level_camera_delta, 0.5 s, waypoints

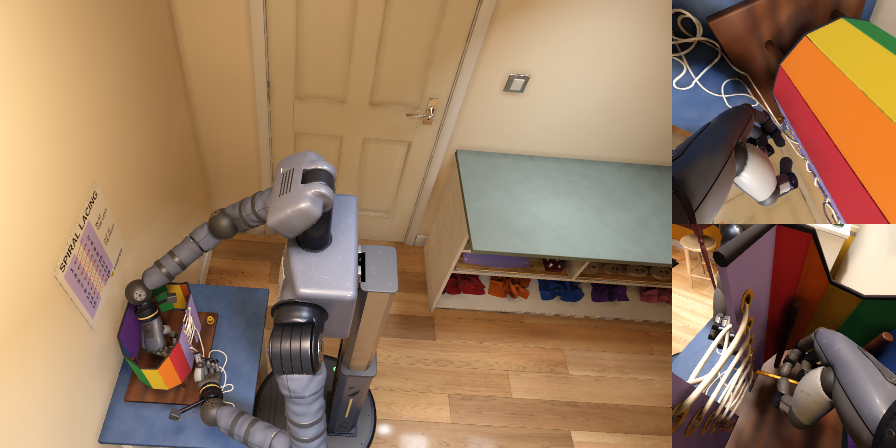R -383 1453 620, 41 91 8, -3 10 -99, 0, tips 18 37 106, 20 52 108, 6 44 66, -10 42 58, -22 41 53. L -316 1442 607, -32 -22 92, 9 -97 -20, 6, tips 18 -32 107, 18 -63 108, 7 -44 74, -10 -40 66, -21 -39 59. Base. Camera 1600, 6 79 61, 100 -7 0

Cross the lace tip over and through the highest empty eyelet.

R488432509502494503500t501502499i500497498m500499502r500500501l500499501 L511413495511499504499t500500500i500500500m500501499r500500500l500500500 B500500500
